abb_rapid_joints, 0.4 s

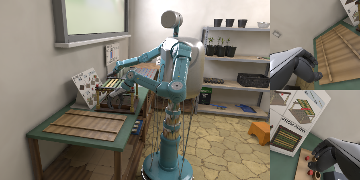R joints 48 50 -57 70 32 -56 62, 562 -459 906, -1 0 -100, 83 -55 0, 25, tips 15 27 124, 21 67 125, 4 66 126. L joints 16 56 -25 121 29 -75 50, 441 330 982, 0 0 -100, -99 -17 0, 28, tips 15 -25 124, 21 -68 125, 4 -68 125. Torso joints 415. Base. Camera 342 1407 1456, -2 -95 -32, -100 1 3
T_ROB_R: MoveAbsJ [47.7,49.8,-56.5,69.9,32.3,-55.6,61.7], vmax, fine, tool0;
T_ROB_R: g_MoveTo 24.6;
T_ROB_R: Set_thumb [15.1,26.9,124.3];
T_ROB_R: Set_index [21.1,66.5,125.0];
T_ROB_R: Set_middle [4.5,66.5,125.8];
T_ROB_L: MoveAbsJ [16.2,56.0,-24.7,120.6,29.1,-75.0,50.2], vmax, fine, tool0;
T_ROB_L: g_MoveTo 27.6;
T_ROB_L: Set_thumb [14.9,-25.5,124.0];
T_ROB_L: Set_index [21.0,-67.9,125.3];
T_ROB_L: Set_middle [3.9,-68.3,125.4];
Set_torso [415.4];
Set_base [0.0,0.0,0.0];

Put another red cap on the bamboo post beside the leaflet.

T_ROB_R: MoveAbsJ [49.4,41.7,-56.3,51.7,30.5,-48.2,59.9], vmax, fine, tool0;
T_ROB_R: g_MoveTo 24.9;
T_ROB_R: Set_thumb [14.9,26.6,124.3];
T_ROB_R: Set_index [21.1,66.6,124.8];
T_ROB_R: Set_middle [4.4,65.9,125.3];
T_ROB_L: g_MoveTo 27.8;
T_ROB_L: Set_thumb [14.9,-25.2,124.5];
T_ROB_L: Set_index [21.1,-67.8,125.4];
T_ROB_L: Set_middle [3.8,-68.2,125.4];
